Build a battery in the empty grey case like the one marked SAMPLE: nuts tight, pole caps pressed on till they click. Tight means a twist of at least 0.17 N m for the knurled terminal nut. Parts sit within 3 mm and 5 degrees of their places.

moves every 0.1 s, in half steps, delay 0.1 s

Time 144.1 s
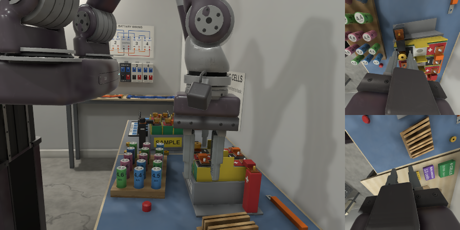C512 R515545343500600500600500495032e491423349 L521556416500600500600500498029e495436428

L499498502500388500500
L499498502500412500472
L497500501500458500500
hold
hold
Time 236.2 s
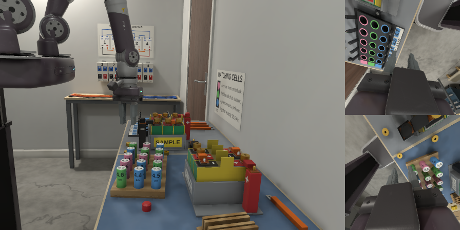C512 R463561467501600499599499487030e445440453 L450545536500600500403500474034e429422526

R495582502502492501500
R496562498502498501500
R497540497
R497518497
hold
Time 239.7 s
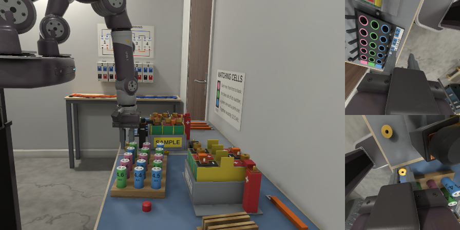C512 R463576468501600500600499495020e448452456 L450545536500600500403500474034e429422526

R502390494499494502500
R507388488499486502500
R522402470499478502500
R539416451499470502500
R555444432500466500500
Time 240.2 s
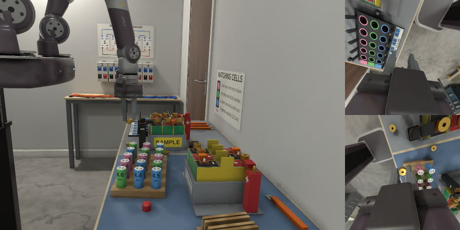C512 R467549463500600501599500510020e444429445 L450545536500600500403500474034e429422526

R567468416498466499500
R573486407498464499500
R573496407498464499500
R573498407498464499500
R576498406499464497500
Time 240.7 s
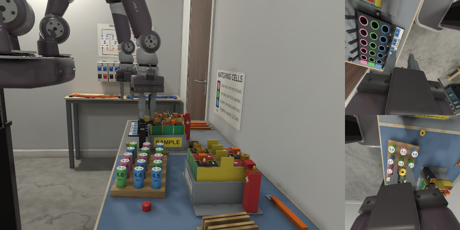C512 R487545439499600501591500542020e453428428 L450545536500600500403500474034e429422526

R576500406499464497500
R574500406498464499500
R574500406498464499500
R575500408499464497500
R576500406499464497500
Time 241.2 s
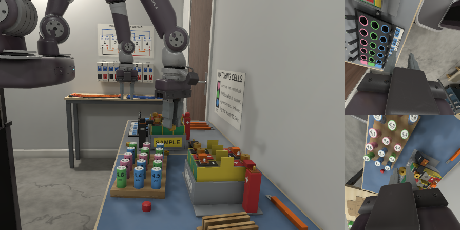C512 R507545414499600501572500570020e462435413 L450545536500600500403500474034e429422526

R575500408499464497500
R564502419499468497500
R553506434499474497500
R534512456498484499500
R517514477498492499500
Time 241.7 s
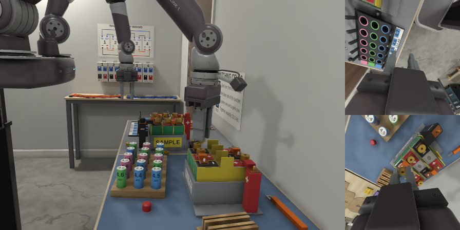C512 R522546394499600501552500586020e469445402 L450545536500600500403500474034e428422526

R507508490
hold
hold
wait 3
R499498502
hold
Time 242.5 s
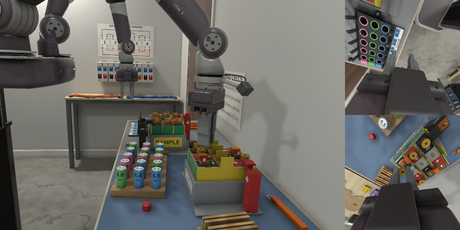C512 R524548393500600500550500586020e470447401 L450545536500600500403500474034e429422526

hold
hold
R497510501
R497522503
R497526503
R497524501
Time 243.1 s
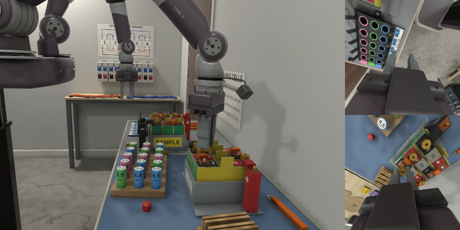C512 R523551394500600500550500586020e471450401 L450545536500600500403500474034e429422526

R497520501
R498516499
hold
R497502501
hold
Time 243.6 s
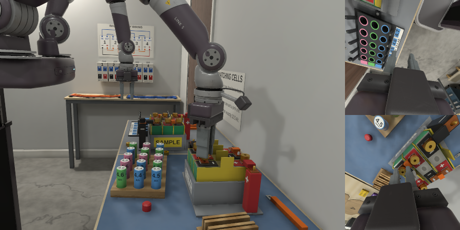C512 R523555394500600500550500586020e472453401 L450545536500600500403500474034e429422526

hold
R497502501500548500500
R498502499500594500500
R498502499500612500500
R498500499500614500500
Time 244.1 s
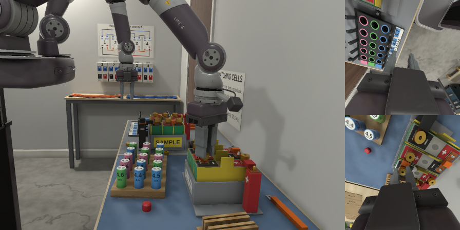C512 R523555394500600500588500547020e472453401 L450545536500600500403500474034e429422526

R498500499500614500500
R498500499500616500500
R498500499500614500500
R498500499500614500500
R496500498500616500500
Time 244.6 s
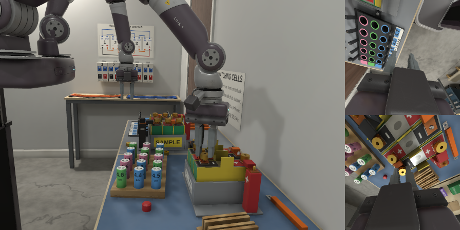C512 R523555394501600500584500446020e472452401 L450545536500600500403500474034e429422526

R496500498500616500500
R496500498499614502500
R496500500500614500500
R496500500500614500500
R496500500502612501500
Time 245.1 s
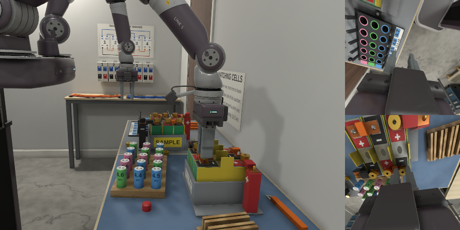C512 R524555394501600500492500400020e472452401 L450545536500600500403500474034e429422526

R496500500502614501500
R496500500502614501500
R496500500502614501500
R496500500500614500500
R496500500500614500500
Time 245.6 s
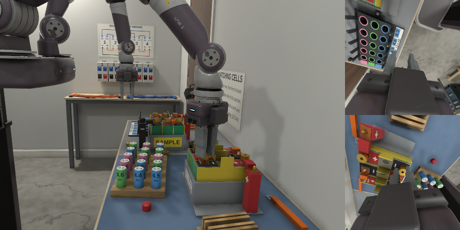C512 R523555393500600500409500459020e472452401 L450545536500600500403500474034e428422526

R497500501502614501500
R497500501500612500500
R497500501500612500500
R497500501500614500500
R497500501500614500500
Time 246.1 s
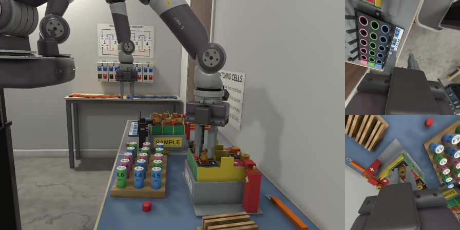C512 R523555393500600500420500560020e472453401 L450545536500600500403500474034e429422526

R497500501500614500500
R497500501500606500500
R497500501500564500500
R497500501500524500500
hold
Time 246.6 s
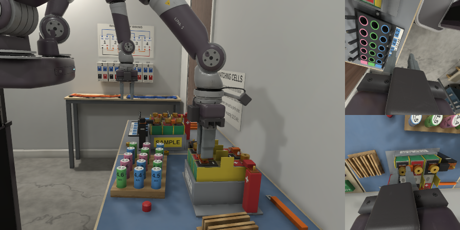C512 R523555394500600500480500598020e472453401 L450545536500600500403500474034e429422526

hold
R497500501500498500510
R497500501500498500509
hold
hold
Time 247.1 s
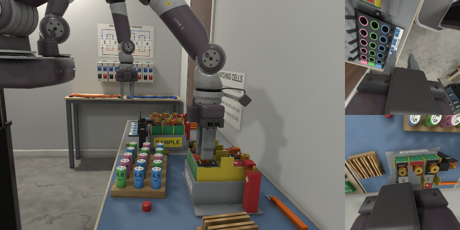C512 R523556394500600500480500598029e472453401 L450545536500600500403500474034e429422526

R498496499500492500500
R498496499500452500500
R498496499501410498500
R499498502501392498500
R497498501500390500500
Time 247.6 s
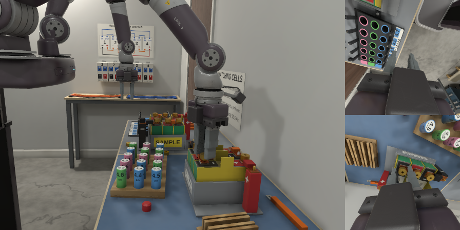C512 R523556394501600500431500572029e472452401 L450545536500600500403500474034e428422526

R498498499500388500500
R498498499500388500500
R498498499500388500500
R497498501500388500500
R497498501500386500500
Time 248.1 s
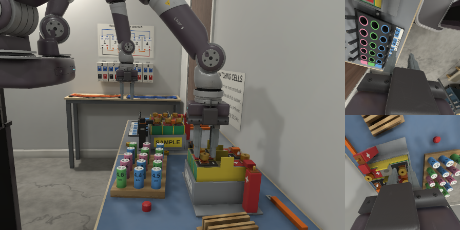C512 R523556394500600500403500475029e472452401 L450545536500600500403500474034e429422526

R497498501500388500500
R498498499500388500500
R498498499500390500500
R498498499500388500500
R497498501500388500500
